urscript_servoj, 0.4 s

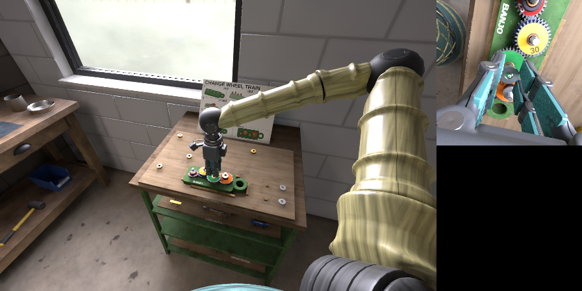R joints 123 58 46 124 96 69 13, 602 -290 102, 0 0 -100, 70 -71 0, 23. Torso joints 677. Base. Head -29 40. Camera 124 -43 676, 67 -38 -64, -49 -87 0
servoj([2.1459, 1.0159, 0.8064, 2.1614, 1.6760, 1.1988, 0.2326])
rq_move(203)
set_torso([0.677])
set_base([0.000, 0.000, 0.0000])
set_head([-0.5135, 0.6946])

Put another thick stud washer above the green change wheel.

servoj([2.1267, 1.0118, 0.7957, 2.1579, 1.6556, 1.1788, 0.2376])
rq_move(216)
set_head([-0.5120, 0.6941])
